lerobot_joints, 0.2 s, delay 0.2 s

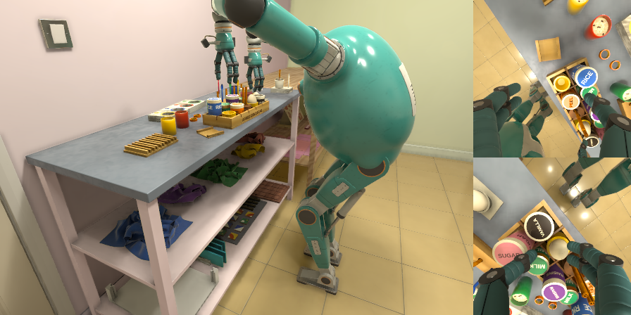R joints 120 38 -68 109 -78 94 137, 386 29 960, 0 2 -100, -78 63 1, 46, tips 0 -32 146, 12 31 147, -12 31 147. L joints 145 97 -96 123 -63 95 21, 385 286 1035, 0 1 -100, 83 -56 -1, 98, tips 0 59 146, 12 -56 146, -12 -56 146. Torso joints 398. Base. Camera -116 1144 1167, 43 -80 -41, -89 -46 -3
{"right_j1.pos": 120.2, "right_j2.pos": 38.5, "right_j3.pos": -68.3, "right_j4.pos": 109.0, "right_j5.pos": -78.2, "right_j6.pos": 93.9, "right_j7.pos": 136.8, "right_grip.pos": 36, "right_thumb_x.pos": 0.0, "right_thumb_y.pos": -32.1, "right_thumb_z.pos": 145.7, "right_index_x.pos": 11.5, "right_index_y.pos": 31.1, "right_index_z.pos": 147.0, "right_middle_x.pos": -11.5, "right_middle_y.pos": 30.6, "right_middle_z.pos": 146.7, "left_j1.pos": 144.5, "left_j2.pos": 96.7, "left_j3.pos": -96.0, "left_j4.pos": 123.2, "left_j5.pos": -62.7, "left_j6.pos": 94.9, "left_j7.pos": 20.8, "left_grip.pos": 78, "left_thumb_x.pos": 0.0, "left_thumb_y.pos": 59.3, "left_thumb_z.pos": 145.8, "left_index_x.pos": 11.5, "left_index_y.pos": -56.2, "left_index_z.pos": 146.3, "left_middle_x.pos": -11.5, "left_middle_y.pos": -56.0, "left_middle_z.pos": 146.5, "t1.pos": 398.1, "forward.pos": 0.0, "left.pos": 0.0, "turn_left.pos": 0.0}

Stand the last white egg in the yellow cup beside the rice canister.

{"right_j1.pos": 117.9, "right_j2.pos": 54.0, "right_j3.pos": -62.4, "right_j4.pos": 118.6, "right_j5.pos": -72.1, "right_j6.pos": 97.9, "right_j7.pos": 125.8, "right_grip.pos": 37, "right_thumb_x.pos": 0.0, "right_thumb_y.pos": -32.0, "right_thumb_z.pos": 145.7, "right_index_x.pos": 11.5, "right_index_y.pos": 31.3, "right_index_z.pos": 147.0, "right_middle_x.pos": -11.5, "right_middle_y.pos": 30.7, "right_middle_z.pos": 146.6, "left_j1.pos": 145.0, "left_j2.pos": 79.6, "left_j3.pos": -96.5, "left_j4.pos": 121.6, "left_j5.pos": -60.9, "left_j6.pos": 86.1, "left_j7.pos": 33.3, "left_grip.pos": 57, "left_thumb_x.pos": 0.0, "left_thumb_y.pos": 48.3, "left_thumb_z.pos": 145.7, "left_index_x.pos": 11.5, "left_index_y.pos": -42.8, "left_index_z.pos": 146.3, "left_middle_x.pos": -11.5, "left_middle_y.pos": -39.3, "left_middle_z.pos": 146.3, "t1.pos": 397.9, "forward.pos": 0.0, "left.pos": 0.0, "turn_left.pos": 0.0}
